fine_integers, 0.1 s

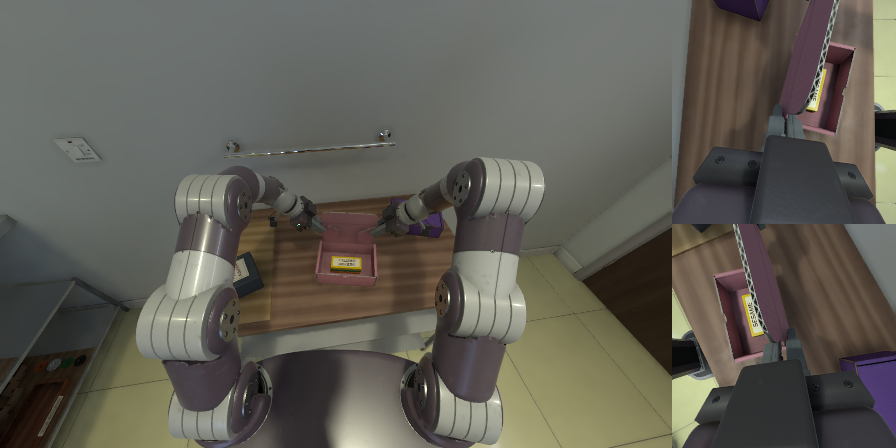R 512 -131 177, 21 55 -81, 98 -17 13, 12. L 527 51 174, 12 -57 -81, -99 -2 -13, 7. Base. Head 0 48. Camera 22 0 756, 67 0 -75, 0 -100 0
51169,-13102,17666,-20584,-18013,-7905,1165,52685,5121,17416,18970,-19353,7324,678,0,0,0,9,8388

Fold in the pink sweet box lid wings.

50464,-13031,17577,-20591,-18009,-7922,597,51884,5193,17330,18981,-19332,7301,400,-5,0,1,15,8387
